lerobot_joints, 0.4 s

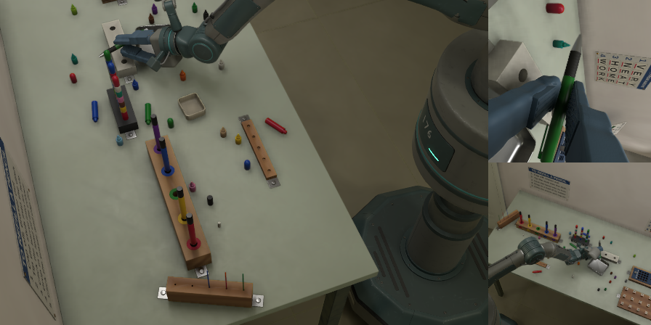R joints 30 74 73 7 -38 98, 784 -449 79, 78 -53 -33, 15 -36 92, 12. Torso joints 235. Base. Camera 755 701 1217, -13 -54 -83, -97 24 -1
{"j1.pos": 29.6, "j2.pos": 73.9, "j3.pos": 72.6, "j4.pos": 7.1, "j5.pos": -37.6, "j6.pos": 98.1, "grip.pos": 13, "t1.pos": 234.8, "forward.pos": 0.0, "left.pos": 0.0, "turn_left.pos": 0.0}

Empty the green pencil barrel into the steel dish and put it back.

{"j1.pos": 29.4, "j2.pos": 74.3, "j3.pos": 71.8, "j4.pos": 7.7, "j5.pos": -37.5, "j6.pos": 98.0, "grip.pos": 0, "t1.pos": 234.8, "forward.pos": 0.1, "left.pos": -0.1, "turn_left.pos": 0.0}
